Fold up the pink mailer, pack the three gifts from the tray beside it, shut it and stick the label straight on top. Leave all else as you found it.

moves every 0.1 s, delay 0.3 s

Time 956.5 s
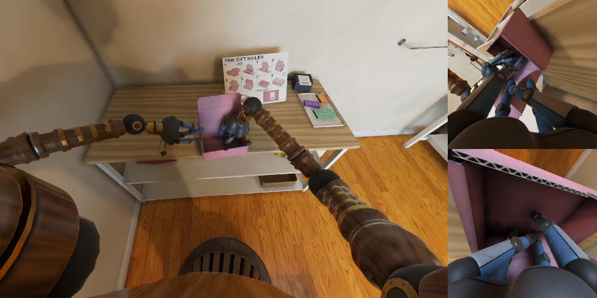C555 R505696401465593512411463527000t500529660i533506690m499536690r469503690e587643306 L463669386572561534439578490000t500471659i532494690m499461691r468496690e341591294 E508555

L514495515494497498500m499508498r497498500
Rt500501499i507496501m500497499r488490501 L512496517495497499500t500500499r498497500e511498520
Ri504496501r489490501 L510499518497497500500m500504499e511497519
Rr489491501 L509501518m500503499r497496501e511502516
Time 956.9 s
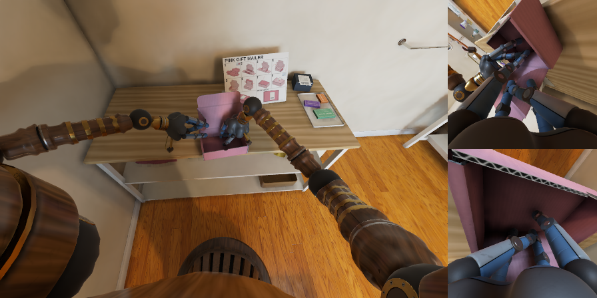C555 R505696401465593512411463527000t500528660i537506690m499537690r468502690e587643306 L469667391572561532442579481000t500471659i532494690m500461691r469499689e345590302 E508555

Rm500499500r491491501 L507503518500499500500t500499498e511507513
Ri501495500r488491502 L505505518500499500500t500500499r495497501e510509511
Ri501495500r487491503 L504507517t500501500m500501499r494498501e510511510
Ri499495500m500499499 L503509516500499500500t500499500r491498502e509511508
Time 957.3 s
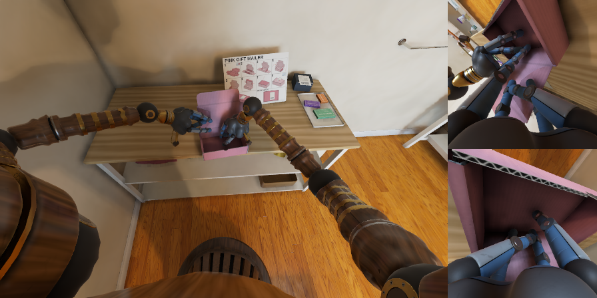C555 R505696400465593512411463527000t500528660i538507691m499536690r466502689e587643306 L473666399572562532444579475000t500472659i532494690m499464690r471497689e351590311 E508555

Ri499494500m500498499r490492502 L502510516t500499500r489500503e510513507
Ri499493500r493492501 L502509513m500501500r487501503e508512505
Ri499492500m500501500r493493501 L502506507r486502503e505508503
Rt500501499i498492500r495493501 Lt500498499r485503504e503504502
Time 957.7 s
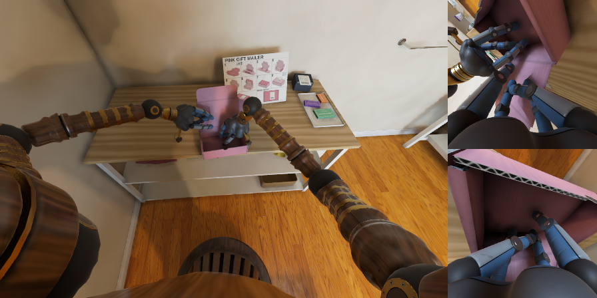C555 R504695401465593512411463527000t500529660i535508690m499537690r465502691e587644306 L475669407572562533444579474000t500472659i532494690m499464689r476493687e354594314 E508555

Ri497492500m501500501 Lr483504504
Rt500501499i496492500m501498500r495493501 L501501500t500497497r483504504
Rm500498500r496493501 Lt500499499r484503503
Ri496492499m500497500 Lt500499499r485503503
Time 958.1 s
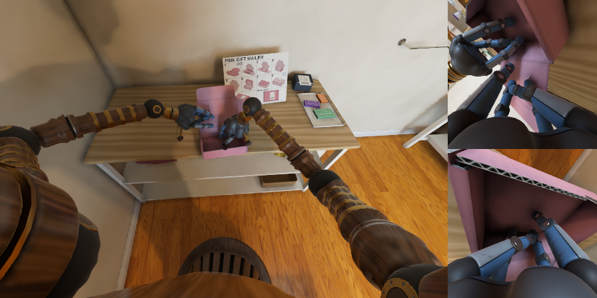C555 R504696401465593513411463527000t500529660i536507690m499538690r465502690e587644306 L475671409572561533444579474000t500471659i532494690m499464690r474494688e355596315 E508555

Ri493492498r494493501 Lr485503503
Rm500496499r497493500 Lr487503503
Ri498493499m500494499r498494500 Lr487503503
Rr497494500 Lr487503503
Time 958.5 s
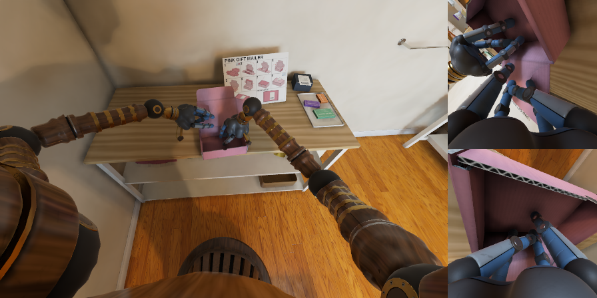C555 R504696400465593512411463527000t500529660i533505690m499539691r466503691e587644306 L475671409572561533444579474000t500470659i532494690m499463690r469496689e355596315 E508555

Rm500495499
Rr498493500 Lr490503501
Ri501496501 Lr493503501
Rr499493500 L500500499r496503500
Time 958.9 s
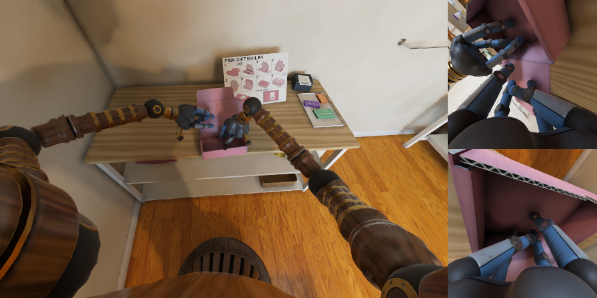C555 R505696401465593512411463527000t500528660i530503689m499538691r466504690e587644306 L475671409572561533444579474000t500470659i532494690m499463690r465496691e355596315 E508555

Rt500501499i503497501 L500496489r497503500
L501490477r497503500e490482495
Rm500496499r500493500 L502487468499498502500r489503501e489468498
Rt500500499i505498501 L503487464498497503500e490460500
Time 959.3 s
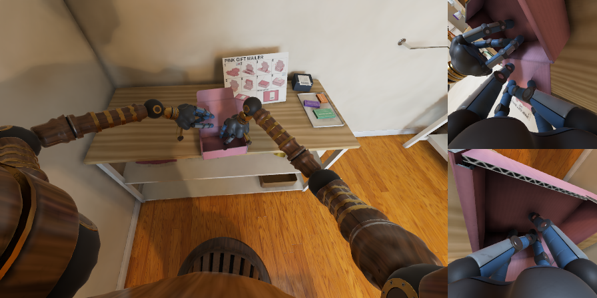C555 R505696400465593512411463527000t500528660i529503689m499537691r465504690e587643306 L475671409572561533444579474000t500470659i532494690m499463690r466496691e354595314 E508555

Rr501493500 L504491465497496505500r486501501e492480495
Ri506499501m500498499 L505495468496495506500r489500500e493510487
R499508497t500503497m500498499r502493500 L506497471496494506500r495498500
R501490494499501500500t500502498i506499502 L508499476494492508500r503498499
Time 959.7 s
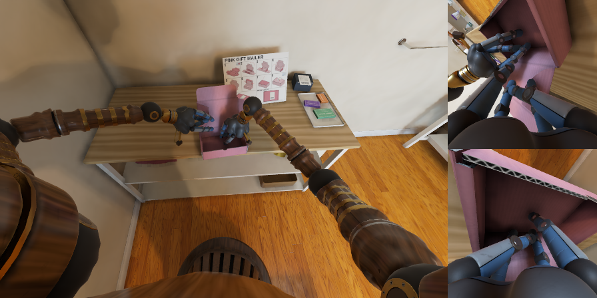C555 R505696400465593512411463527000t500528660i529503689m499536690r466504690e587643306 L475666395568564534443577471000t500470659i532494690m499463690r465499691e349582312 E508555

R505469490499502502500m500501500r502492500 L510501483492490511500r507498499
R510454491500502503500i500501500m500497500r502500500 L513504494491490513500r507499499
R514454492501501504500i498502499r501505500e515493501 L515507505491490513500r505499499
R518463496501498505500r501506500 L515509513490491512500
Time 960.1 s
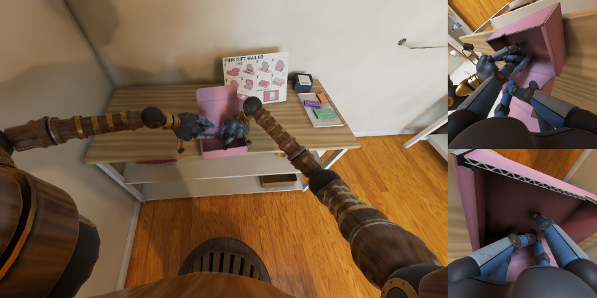C555 R505694399465593511411464528000t500528659i534503690m499536690r467499690e587643305 L477665385559572536439569461000t500470659i532494690m499463690r460498691e349589308 E508555

R525473499500494507500i499501499m500498499 L514511516490491512500
R532484503500490509500m500497499r500502500 L512514515492492510500m500502500
R537494505500487510500m500498499 L509518511494494508500
R540498506500485510500m500501500 L505524506496496505500e523506517
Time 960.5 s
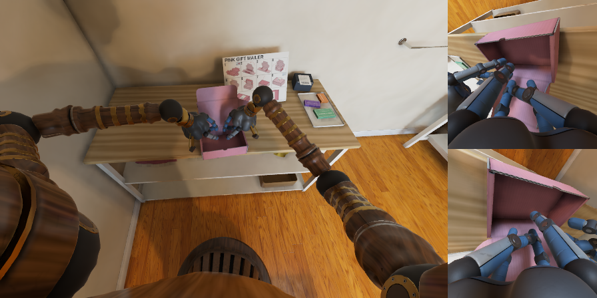C555 R511675396459590512414457527000t500528659i534505690m499536690r468502690e595642303 L482669387537587531435548441000t500470659i532494690m499463690r468496690e364587327 E508555

R541499507501485510500 L503528502498498503500m500502500
R541500507501485510500t500502499m500501501 L501530500
R540501508501485510500 L501531499t500499499m500503500
R536500512500486510500t500503498 L500529499m500504499e507518499
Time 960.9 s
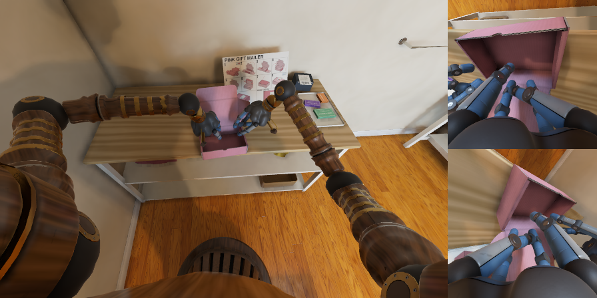C555 R527672398444583503417444509000t500528659i532505689m499537690r468503690e602639301 L484679391525593526436536432000t500470659i532494690m499462690r468496690e373589334 E508555

R530500516500488509500t500501499m500495499 L500525499m500505499e507514500
R520500521500492508500t500501499m500494499 L500519499t500499499m500506498
R510500524500495506500 L500514499m500504499
R504499525500497505500 L500510498t500500499m500503499
